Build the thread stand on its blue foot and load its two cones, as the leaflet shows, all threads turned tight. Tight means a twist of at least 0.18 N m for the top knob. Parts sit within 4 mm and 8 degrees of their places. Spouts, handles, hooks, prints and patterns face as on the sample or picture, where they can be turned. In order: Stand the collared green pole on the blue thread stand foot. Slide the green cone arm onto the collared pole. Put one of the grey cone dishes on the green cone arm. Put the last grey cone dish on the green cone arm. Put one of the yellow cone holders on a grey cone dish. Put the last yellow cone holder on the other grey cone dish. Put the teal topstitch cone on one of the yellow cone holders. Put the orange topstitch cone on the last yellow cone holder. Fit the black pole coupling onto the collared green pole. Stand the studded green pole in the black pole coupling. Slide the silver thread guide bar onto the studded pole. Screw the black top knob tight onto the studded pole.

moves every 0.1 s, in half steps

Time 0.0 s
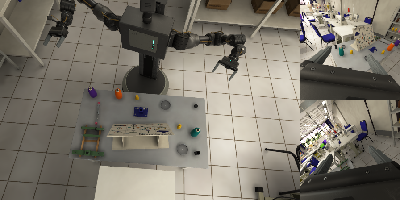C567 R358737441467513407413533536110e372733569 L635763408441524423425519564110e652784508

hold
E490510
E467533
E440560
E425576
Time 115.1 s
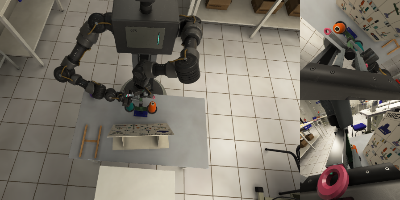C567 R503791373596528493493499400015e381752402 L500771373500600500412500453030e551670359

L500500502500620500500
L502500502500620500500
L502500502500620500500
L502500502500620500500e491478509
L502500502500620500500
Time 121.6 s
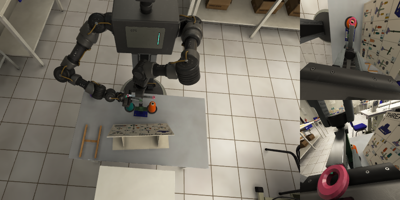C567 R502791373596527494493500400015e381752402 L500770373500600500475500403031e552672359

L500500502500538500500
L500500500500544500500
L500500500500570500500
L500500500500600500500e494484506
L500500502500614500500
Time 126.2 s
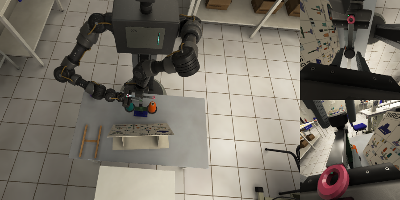C567 R502791372596528494493500400015e381752401 L500770373500600500515500599039e547662363

L500500500500386500500
L500500500500386500500e507516491
L502500500500384500500
L502500500500386500500
L500502500500388500500e506516494
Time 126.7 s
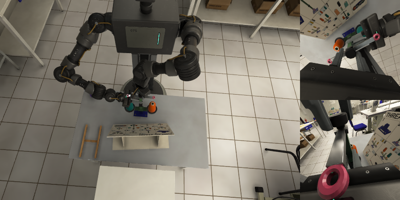C567 R502791372596527494493500400015e381752402 L500770373500600500426500567039e550667361

L498500500500386500500
L500500500500386500500
L500500500500386500500
L502500500500386500500e504512496
L500500502502386500500
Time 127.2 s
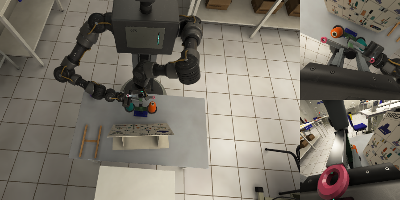C567 R502791372596527494493500400015e381752402 L500771373499600500403499474039e552671359

L500500502500386500500
L500500500500386500500
L500500500500386500500
L500500500502388500500e502512498
L500500500502386500500
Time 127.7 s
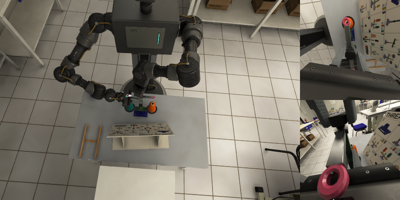C567 R502791372596527494493500400015e381752401 L500770373499600500459499409039e553675358

L500500500500386500500
L500500500500390500500
L502500500500410500500
L502500500500432500488
L500500502500464500500
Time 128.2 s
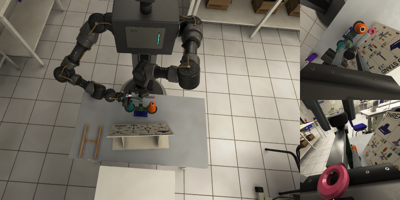C567 R502791372596527494493500400015e381752401 L500771373500600500550500413039e554679357

L498500502500490500500
L500498500500522500500e498490502
L500500500500548500500
L500500500500580500500
L502500500500604500500
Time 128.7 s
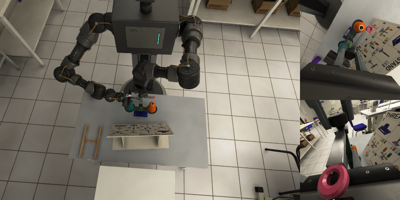C567 R502791372596527493493500400015e381752402 L500770373499600500527500404031e554677357

L502500500500616500500e494480506
L500502500500618500500
L500502502500618500500
L500502502498620500500
L500502502498620500500e490480507
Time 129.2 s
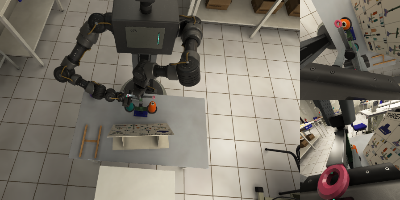C567 R502791373596528493493499400015e381752402 L500770373500600500432500426031e553673358

L500502500500622500500
L500500502500620500500
L502500502500622500500
L502500502500620500500e493480509
L502500502500620500500
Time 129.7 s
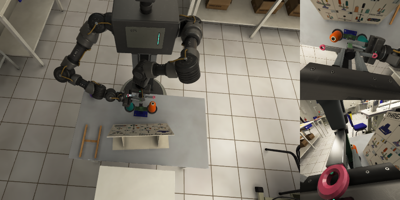C567 R503792373596528494494499400015e381752401 L500770373500600500402500521031e551669360

L502500502500620500500
L502502502500620500500e491482509
L502502502500620500500
L504502502500622500500
L504502502500620500500
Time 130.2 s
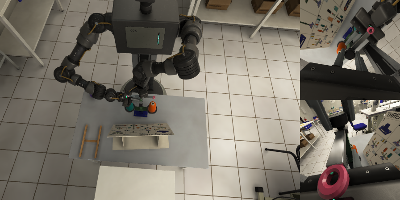C567 R503792373596528494493500400015e381752401 L500771373499600500469500595031e549664362

L504502500500620500500e493480509
L504502500498620500500
L504502500498620498500
L504502500498618498500
L504502498498620498500e485480513
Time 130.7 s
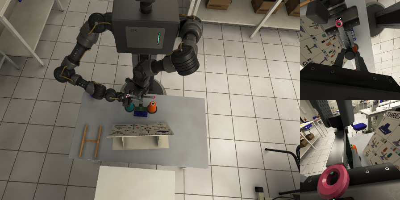C567 R503792372596528494493500400015e381752401 L500771373499600500566500575031e546660364

L504502498498620500500
L504502498498620500500
L502502498498620500500
L502502498500614500500
L502502498500580500500e489486511
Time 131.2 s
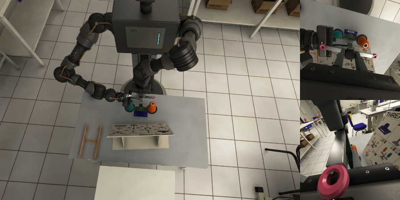C567 R502792372596528493493500400015e381752401 L500771373499600500598501482031e544656367

L502500498500540500500
L502500500498514500500
hold
hold
L502500498500500500500
hold
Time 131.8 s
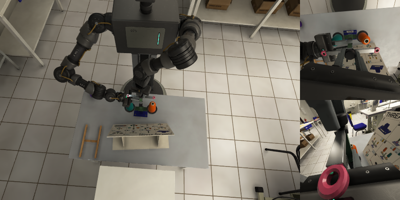C567 R502792372596528493493500400015e381752401 L500771373499600500593501464031e543655368

hold
L502500498500494498510
L502500500500486498508
L502500498500462500500
L502500498498434500500
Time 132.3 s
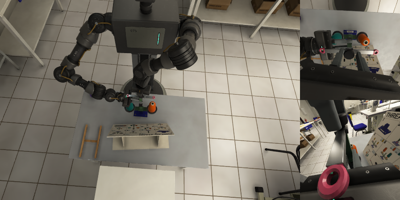C567 R502791372596527493493500400015e381752401 L500771373500600500598500480039e543655368

L500500500500408500500
L500500502500394500500
L500502500500388500500
L500500500500388500500e505514492
L500500500500386500500
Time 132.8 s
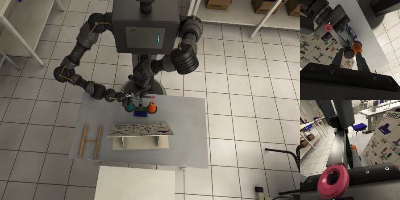C567 R502791372596527494493500400015e381752401 L500771373500600500575500566039e546659365

L498498500500386500500
L500500500500386500500
L500500500500384500500
L500500500500386500500e506516494
L500500500500386500500
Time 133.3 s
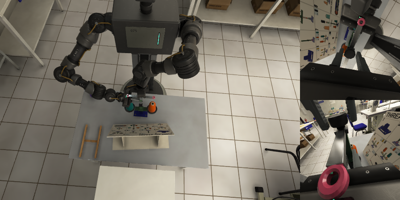C567 R502791372596528494493500400015e381752401 L500771373500600500495500600039e548663362

L500500500500388498500
L500500500500386500500e506514494
L500500500500386500500
L502500500498384500500
L500500500500384500500
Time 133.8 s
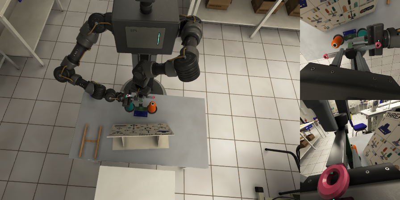C567 R502791372596528494493500400015e381752401 L500771373500600500410500543039e550667360

L500500500500386500500
L500500500500386500500e504514496
L500500500500388500500
L500500502500386500500
L500500500500386500500
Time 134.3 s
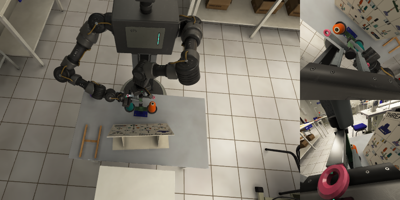C567 R502791372596527494493500400015e381752401 L500771373500600500415500448039e552672359

L502500500500386498500e502514496
L500500500500386500500
L500500502500386500500
L500500502500386500500
L500500500500388498500e498510498
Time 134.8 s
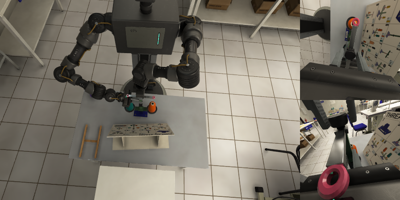C567 R502791372596527494493500400015e381752401 L500771373500600500497500400039e553677357

L500500498500390500500
L500500500498408500500e498490502
L500500500500432500488e496484504
L500500500500464500500
L500500500500490500500
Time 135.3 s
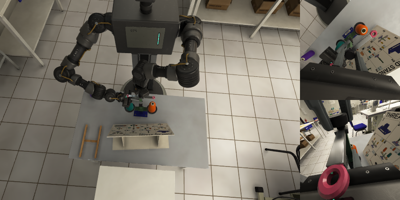C567 R502791372596527493493500400015e381752401 L500771373500600500554500416031e553675358

L500500500500522500500
L500500500500548500500
L500500500500580500500
L500500500500604500500e492480507
L500500500500616500500
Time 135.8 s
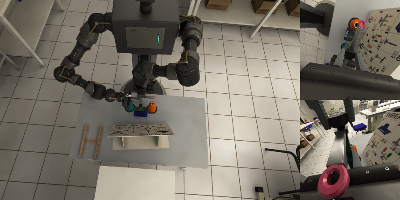C567 R502791372596527493493500400015e381752402 L500771373500600500496500400031e552673358

L500500500500618500500
L500500502500620500500
L500500500500622500500e491480509
L500500502500620500500
L500500502500620500500
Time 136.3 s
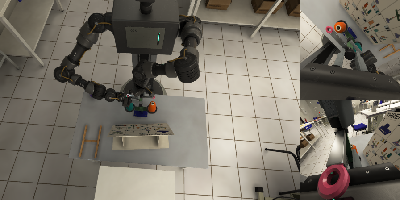C567 R502791373596527494493500400015e381752402 L500771373500600500412500452031e550669360

L502500502500620500500e491480509
L502500500500620498500
L502500502500616498500
L502500502500608498500
L502500502500584498500
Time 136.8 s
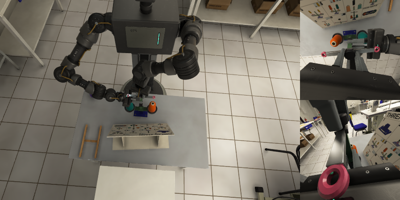C567 R503792373596528494494499400015e381752401 L500771373500600500411500546031e548665362

L502500500500560498500e492488507
L504500500500548498500
L504500500500546498500
L504500502500546498500
L504500502500546498500
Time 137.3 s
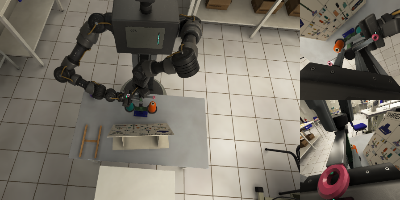C567 R503792373596528494493500400015e381752401 L500771373500600500438500579031e547663363

L504500500500544498500
L504500500500544498500e492488507
L504500500500544498500
L504500500500546498500
L504500500500546498500
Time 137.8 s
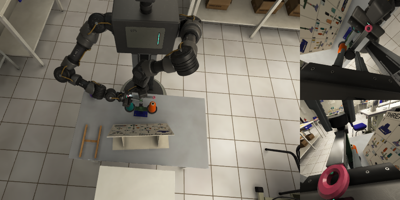C567 R503792373596528493493500400015e381752401 L500771373500600500469500595031e546661364

R500500500500500500500 L500500500500498500500
hold
hold
hold
hold
L500500500500510500492
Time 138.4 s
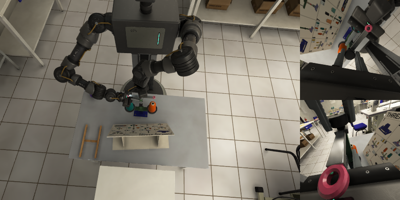C567 R503792373596528494494500400015e381752401 L500771373500600500469500595031e546661364

L500500500500524500500
L500500500500532500500
L500500500500532500500
L500500500500522500500
hold
